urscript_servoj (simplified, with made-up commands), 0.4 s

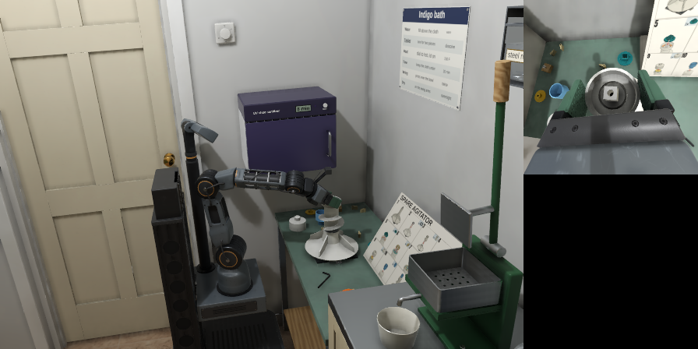R joints 18 -18 113 39 38 132, 478 -60 234, 82 14 -55, 17 -99 0, 77. Torso joints 176. Base. Camera 8 -1577 963, 12 93 -36, 99 -15 -6
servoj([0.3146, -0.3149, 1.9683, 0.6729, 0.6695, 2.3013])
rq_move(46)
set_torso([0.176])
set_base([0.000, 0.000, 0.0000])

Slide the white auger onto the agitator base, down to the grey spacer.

servoj([0.3168, -0.3167, 1.9711, 0.6755, 0.6692, 2.2974])
rq_move(3)
